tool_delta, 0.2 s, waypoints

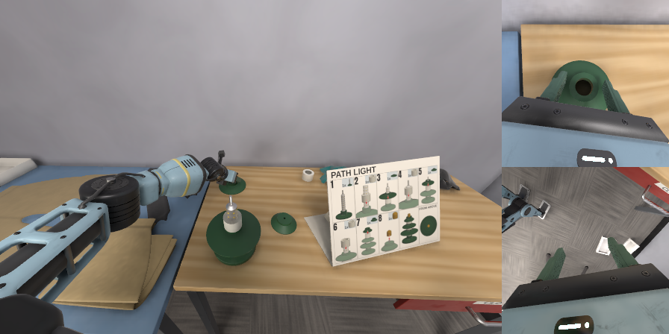R 502 406 -12, 1 100 0, 81 -1 58, 80. L -92 506 644, 26 71 65, 93 -1 -37, 67. Base. Head 14 34. Camera 1352, 0 57 83, 100 0 0

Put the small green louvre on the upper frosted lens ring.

R500500500 L499500502500501500500
